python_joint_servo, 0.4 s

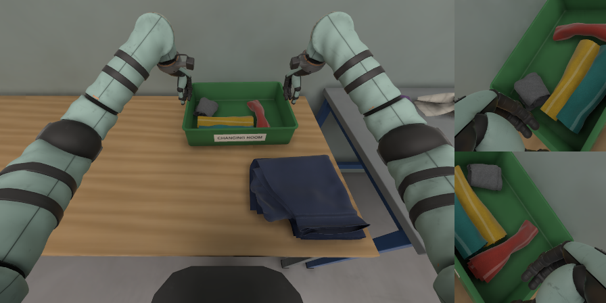R joints 76 39 -30 68 94 -118 57, 639 -209 206, -27 -6 -96, 94 20 -28, 25, tips 13 21 105, 18 58 105, 3 58 105. L joints 79 31 -31 67 91 -120 65, 636 136 205, -28 5 -96, -94 18 28, 25, tips 12 -21 104, 18 -58 105, 3 -58 105. Torso joints 224. Base. Head 0 43. Camera 155 -1 541, 62 0 -79, 0 -100 0
right.servo_j([1.328, 0.683, -0.516, 1.181, 1.647, -2.055, 0.986])
right.gripper.move(0.025)
right.move_thumb(0.013, 0.021, 0.105)
right.move_index(0.018, 0.058, 0.105)
right.move_middle(0.003, 0.058, 0.105)
left.servo_j([1.380, 0.537, -0.538, 1.161, 1.588, -2.097, 1.133])
left.gripper.move(0.025)
left.move_thumb(0.012, -0.021, 0.104)
left.move_index(0.018, -0.058, 0.105)
left.move_middle(0.003, -0.058, 0.105)
torso.move(0.224)
base.move(0.000, 0.000, 0.000)
head.move(-0.001, 0.752)

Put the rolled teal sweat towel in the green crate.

right.servo_j([1.214, 0.839, -0.515, 1.611, 1.712, -2.101, 1.305])
right.gripper.move(0.070)
right.move_thumb(0.013, -0.002, 0.105)
right.move_index(0.018, 0.081, 0.105)
right.move_middle(0.003, 0.081, 0.105)
left.servo_j([1.248, 0.720, -0.530, 1.612, 1.677, -2.183, 1.434])
left.gripper.move(0.069)
left.move_thumb(0.012, 0.002, 0.104)
left.move_index(0.018, -0.080, 0.105)
left.move_middle(0.003, -0.080, 0.105)
